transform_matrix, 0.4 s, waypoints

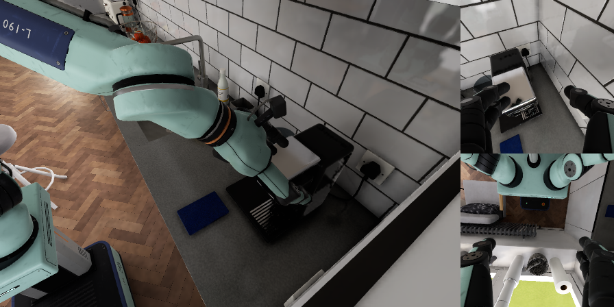R 366 48 531, 0 0 -100, 0 100 0, 152, tips 0 -92 177, 15 90 178, -15 90 178. L 451 800 357, 23 67 -70, 94 -34 -2, 104, tips 0 63 177, 15 -62 179, -15 -65 180. Camera 612 560 678, -57 38 -73, 55 83 1
right matrix: -1.000 0.002 -0.001 0.366 0.002 1.000 0.000 0.048 0.001 0.000 -1.000 0.531; gripper: 0.152; thumb: 0.000 -0.092 0.177; index: 0.015 0.090 0.178; middle: -0.015 0.090 0.178
left matrix: 0.256 0.939 0.231 0.451 0.657 -0.344 0.671 0.800 0.709 -0.019 -0.705 0.357; gripper: 0.104; thumb: 0.000 0.063 0.177; index: 0.015 -0.062 0.179; middle: -0.015 -0.065 0.180

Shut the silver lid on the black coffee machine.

right matrix: -1.000 0.002 0.000 0.365 0.002 1.000 0.002 0.046 0.000 0.002 -1.000 0.532
left matrix: 0.242 0.940 0.240 0.451 0.663 -0.341 0.666 0.724 0.708 -0.002 -0.706 0.400; gripper: 0.116; thumb: 0.000 0.070 0.177; index: 0.015 -0.068 0.178; middle: -0.015 -0.069 0.179
